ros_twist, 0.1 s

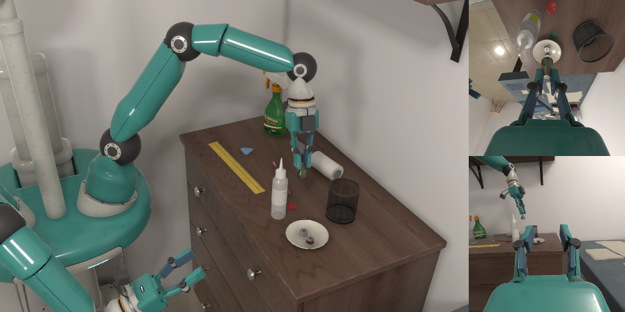R 500 234 125, 0 91 42, 100 0 -1, 48. L 351 585 198, 24 -5 -97, 18 98 -1, 12. Camera 1227 1 899, -76 35 -55, 42 91 0

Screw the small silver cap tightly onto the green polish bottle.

right_twist: {linear: {x: 0.000, y: 0.000, z: 0.000}, angular: {x: 0.00, y: 0.00, z: 0.00}}
right_gripper: {position: 0.048}
left_twist: {linear: {x: -0.112, y: 0.262, z: 0.000}, angular: {x: 0.00, y: 0.04, z: 0.15}}
left_gripper: {position: 0.008}
